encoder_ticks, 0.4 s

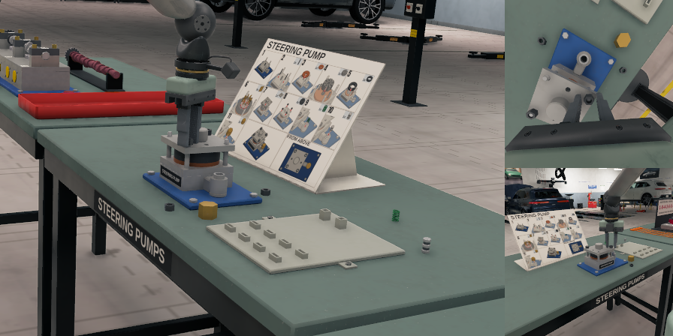R joints -10 23 -13 108 6 50 51, 517 -3 106, 0 0 -100, -84 -54 0, 28. Torso joints 516. Base. Camera -182 -1392 460, 50 83 -25, 86 -50 7
1933,2309,1902,3277,2120,2617,2634,28,516,0,0,2048

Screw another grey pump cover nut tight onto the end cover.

2039,2302,2031,3279,2058,2611,2080,28,516,0,0,2048
